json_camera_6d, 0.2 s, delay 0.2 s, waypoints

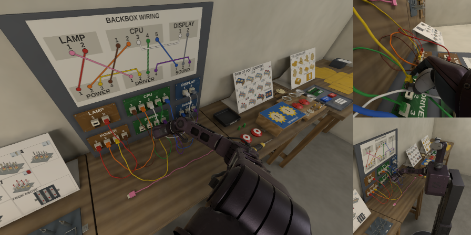R -104 92 769, -33 13 94, -89 30 -35, 7, tips 13 25 104, 14 52 105, 6 38 52, -9 36 47, -18 35 43. Base. Head -47 43. Camera 1578, 0 -73 -68
{"arm": {"position": [-0.104, 0.092, 0.769], "rotation": [0.322, 0.947, -0.015, -0.888, 0.297, -0.350], "gripper": 0.007, "thumb": [0.013, 0.025, 0.104], "index": [0.014, 0.052, 0.105], "middle": [0.006, 0.038, 0.052], "ring": [-0.009, 0.036, 0.047], "little": [-0.018, 0.035, 0.043]}, "base": [0.000, 0.000, 0.000], "head": [-0.828, 0.752]}

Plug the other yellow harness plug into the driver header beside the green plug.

{"arm": {"position": [-0.131, 0.076, 0.807], "rotation": [0.390, 0.921, 0.005, -0.834, 0.355, -0.422], "gripper": 0.000, "thumb": [0.015, 0.045, 0.098], "index": [0.016, 0.033, 0.098], "middle": [0.006, 0.038, 0.053], "ring": [-0.009, 0.035, 0.047], "little": [-0.018, 0.035, 0.043]}, "base": [0.000, 0.000, 0.000], "head": [-0.830, 0.752]}
